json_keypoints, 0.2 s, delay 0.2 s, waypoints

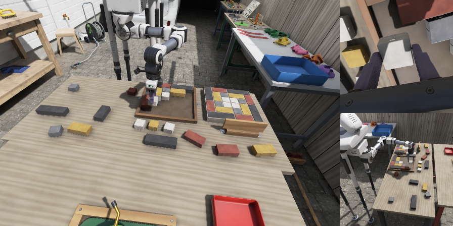R 679 251 905, 1 -1 -100, -100 4 -1, 49. Base. Camera 1328 365 1405, -74 -2 -68, -9 99 6
{"arm": {"points": [678.0, 251.8, 1024.8, 713.5, 249.1, 905.1, 644.9, 252.0, 904.4]}, "base": [0.0, 0.0, 0.000]}

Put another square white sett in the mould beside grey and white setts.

{"arm": {"points": [605.4, 301.5, 1014.8, 634.5, 299.4, 894.8, 575.7, 300.8, 894.9]}, "base": [-0.6, 0.3, 0.000]}
